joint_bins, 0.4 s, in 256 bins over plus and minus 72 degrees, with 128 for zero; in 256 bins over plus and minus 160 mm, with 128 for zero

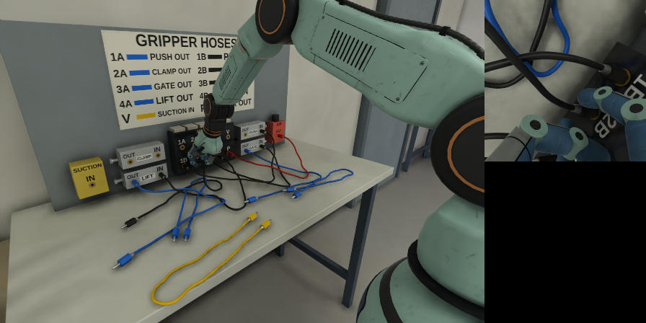R joints 4 51 74 8 21 -11, 709 -36 59, 45 1 -89, 89 1 45, 33, tips 0 28 102, 20 12 146, -20 12 147. Torso joints 281. Base. Camera -42 385 413, 72 -58 -37, -63 -78 -1

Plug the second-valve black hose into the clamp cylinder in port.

125 118 140 132 134 109 60 128 128 128 128 128 128 128 128 128 128 128 128 128
